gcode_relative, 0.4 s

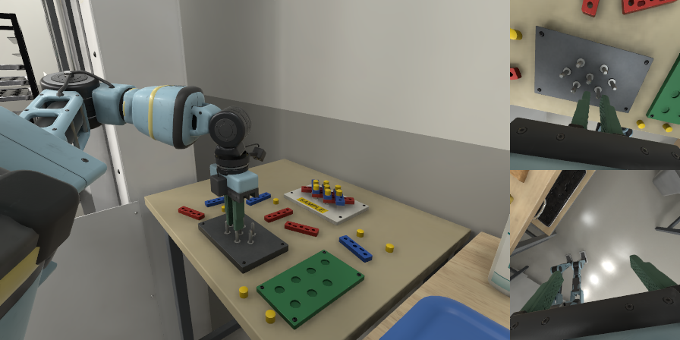R 416 -379 296, 0 0 -100, 0 -100 0, 110. L 272 529 63, -1 0 -100, 60 -80 0, 17. Base. Camera 317 -4 388, 0 93 -36, 100 -1 -2

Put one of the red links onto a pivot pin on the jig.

T2 G91 G1 X-54.6 Y61.5 Z5.5 A0.0 B0.0 C9.2 S65.5
